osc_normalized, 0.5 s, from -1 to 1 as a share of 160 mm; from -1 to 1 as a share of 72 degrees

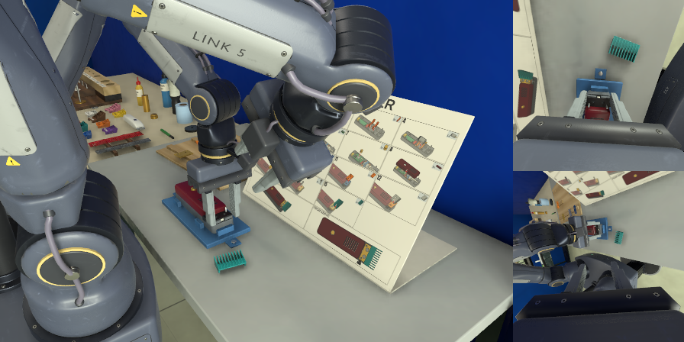R 283 -264 241, 0 71 -71, 0 -71 -71, 46. L 336 -71 49, 0 0 -100, -100 0 0, 43. Base. Camera 17 -665 469, 50 74 -44, 82 -57 -3

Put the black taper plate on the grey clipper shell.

[0.000, 0.000, 0.000, 0.000, 0.000, 0.000, 0.17, 0.000, 0.000, 0.000, 0.000, 0.000, 0.000, -0.05, 0.000, 0.000, 0.000]
